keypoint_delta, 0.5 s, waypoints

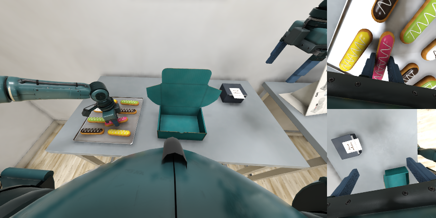R 401 198 346, 0 100 0, -7 1 -100, 110. L -249 488 321, 0 100 0, -33 0 94, 27. Base. Head 4 50. Camera 521, 0 77 64, 100 0 0

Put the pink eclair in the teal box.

R500500500 L573424487489501489511500511 B500500500
